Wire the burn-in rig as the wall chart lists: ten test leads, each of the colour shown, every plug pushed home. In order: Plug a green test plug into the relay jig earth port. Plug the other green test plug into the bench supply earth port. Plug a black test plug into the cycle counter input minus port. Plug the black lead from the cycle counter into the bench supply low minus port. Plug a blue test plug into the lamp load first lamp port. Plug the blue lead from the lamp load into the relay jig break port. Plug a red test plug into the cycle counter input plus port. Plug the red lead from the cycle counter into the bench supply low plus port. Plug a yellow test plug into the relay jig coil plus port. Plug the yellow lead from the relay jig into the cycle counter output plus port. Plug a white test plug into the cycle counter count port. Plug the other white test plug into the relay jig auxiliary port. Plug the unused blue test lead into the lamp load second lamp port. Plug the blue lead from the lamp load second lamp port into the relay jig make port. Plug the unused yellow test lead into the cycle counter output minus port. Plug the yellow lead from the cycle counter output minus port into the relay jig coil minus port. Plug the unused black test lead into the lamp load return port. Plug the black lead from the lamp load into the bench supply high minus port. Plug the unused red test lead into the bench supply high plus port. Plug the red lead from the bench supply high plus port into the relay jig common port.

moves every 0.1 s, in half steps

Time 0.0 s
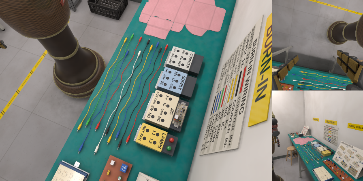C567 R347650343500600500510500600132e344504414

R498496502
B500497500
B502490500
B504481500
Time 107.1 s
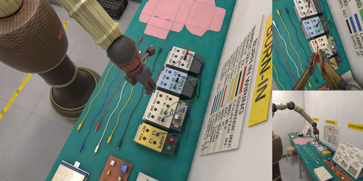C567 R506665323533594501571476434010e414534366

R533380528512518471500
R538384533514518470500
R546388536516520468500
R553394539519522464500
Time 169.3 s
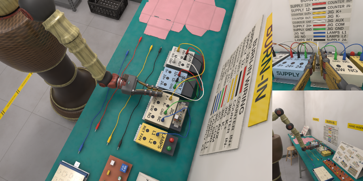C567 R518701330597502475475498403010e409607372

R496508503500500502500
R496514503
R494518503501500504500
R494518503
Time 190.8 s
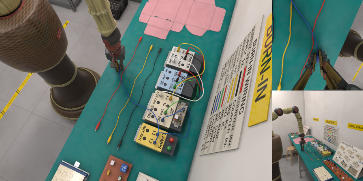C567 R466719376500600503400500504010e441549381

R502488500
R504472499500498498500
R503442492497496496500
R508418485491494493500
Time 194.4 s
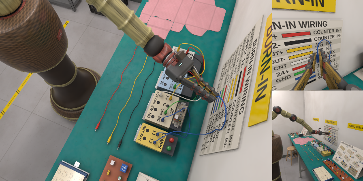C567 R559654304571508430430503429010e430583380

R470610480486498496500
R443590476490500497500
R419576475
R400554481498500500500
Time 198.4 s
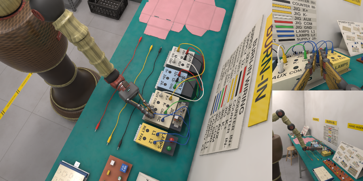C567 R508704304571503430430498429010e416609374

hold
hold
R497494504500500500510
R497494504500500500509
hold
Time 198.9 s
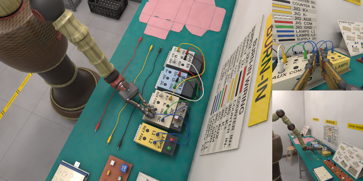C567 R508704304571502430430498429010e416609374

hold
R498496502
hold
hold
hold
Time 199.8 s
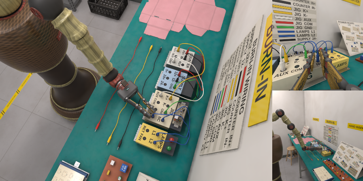C567 R506703306571503430430498428019e415608375

R467466534
R463452548504500499500
R468444560512500500500
R478446574524502503500
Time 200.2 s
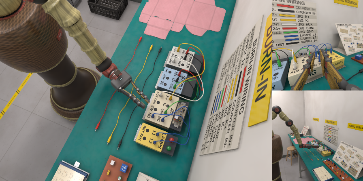C567 R499694317572508431430503428019e413595380

R491454586534502504500
R504464595544506506500
R513476599549508508500
R517484603553510509500
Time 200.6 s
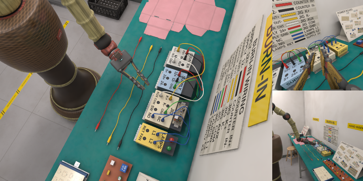C567 R500688337568534435427522435019e411572392

R514492605553514509500
R514500605553516511500
R516504605553516513500
R516506605553520513500
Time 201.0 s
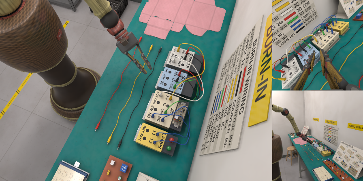C567 R503689360557562446418537456019e412557402

R514508605551522515500
R514510605550524517500
R515512603548524516500
R514512595544524516500
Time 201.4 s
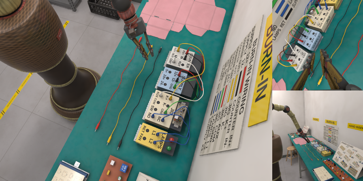C567 R507691382541583462409538485019e421547408

R511514586540524517500
R509514572536522517500
R507516555532520516500
R502518543528520516500
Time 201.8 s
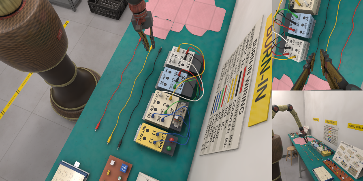C567 R509695396525594478404527508019e435541410

R501522538526520516500
R501526538524520515500
R501528536526520518500
R502530534526520518500
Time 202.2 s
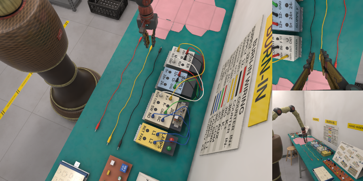C567 R509702405509599494405510528019e445546409

R502532531524520517500
R503528525518516515500
R502518514511510508500
R499508506506504503500
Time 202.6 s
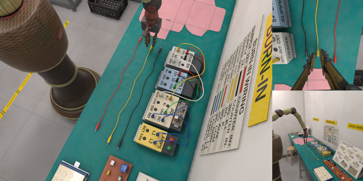C567 R510707409502600502407501536019e448552408

R496502501
hold
hold
hold
hold
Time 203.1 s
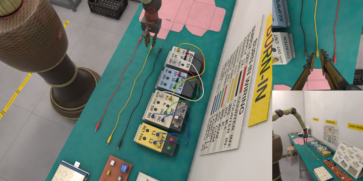C567 R510707409502600503407500536019e448552408

R499498496
R499498494
hold
hold
hold
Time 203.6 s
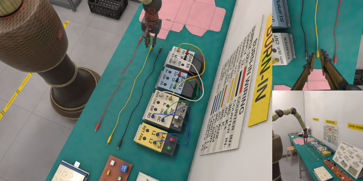C567 R510708408502600503407500536019e448553407

R498508500
R496520499
R496534499
R498540500
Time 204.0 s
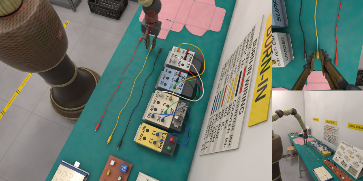C567 R510712408502600503407500536019e450556407

R496536499
R496524497
R498510498
R496506497
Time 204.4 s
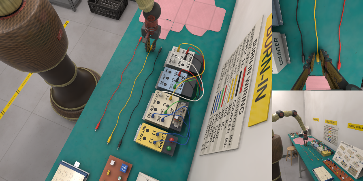C567 R510718408501600503407500536019e451562407

hold
hold
R498500500502500500500
R498500500502500500481
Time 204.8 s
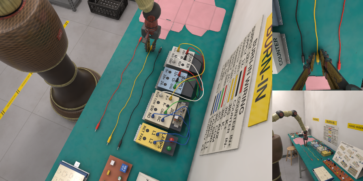C567 R510718408501600503407500536019e451562407

hold
hold
hold
R498500498
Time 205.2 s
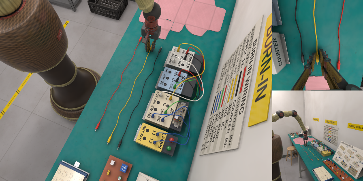C567 R510719408501600503407499537012e451562407

hold
hold
hold
hold
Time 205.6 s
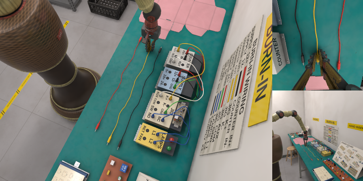C567 R510719408501600504407500537010e451562407

hold
R498488498
R500474500499498496500
R503454506493492491500
R504438513488484486500
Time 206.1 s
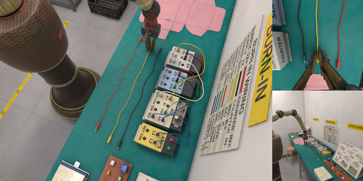C567 R510714409504600502406503534010e450557408

R510428519481478479500
R511428524475472475500
R514434530475468475500
R518440533475468475500
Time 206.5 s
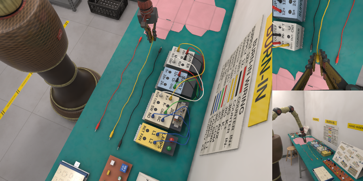C567 R513700414522597489404524513010e443544417

R520448529475470475500
R523452523475468475500
R524456515473468474500
R527462495467466472500
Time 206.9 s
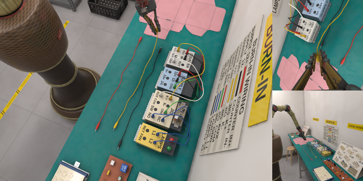C567 R518690420543588479410540485010e431543424

R531466476461464471500
R536472458459464470500
R537476446458464470500
R536478438456464470500
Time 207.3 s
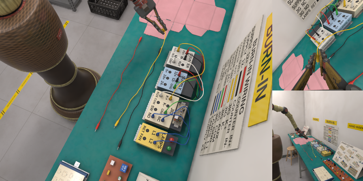C567 R526685412566569470427548450010e420552423

R536478438451466471500
R530482441449470471500
R523486447447476471500
R514494453445480473500
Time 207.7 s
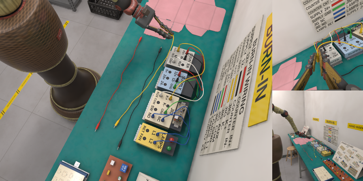C567 R533681401584542467451536421010e418565418

R508500457445484475500
R505518462447488475500
R504534466451494477500
R508550473460498483500
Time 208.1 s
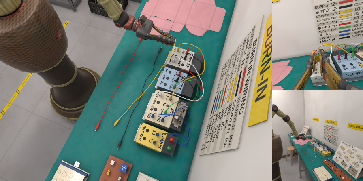C567 R536685394592514464462510408010e422584415

R513556478473498488500
R517550480485500494500
R516536484
R514518486
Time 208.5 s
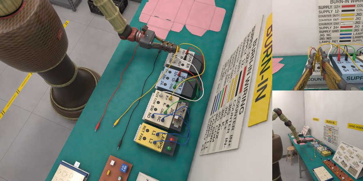C567 R540696391593503463463500407010e426601414

R509508489
R503502492500500500500e501518496
Re498514498
hold
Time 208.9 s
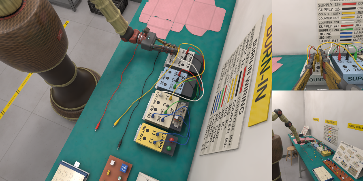C567 R541697389593503463463500407010e426603413

R498496498
R498498498
R498506498498500500500
R498514498496500499500
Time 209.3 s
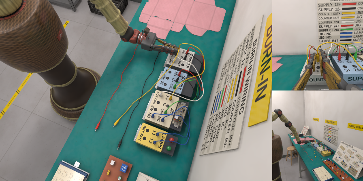C567 R542698389593503463463500407010e426604413

R496516497
R498508498
R496504497
R496504497
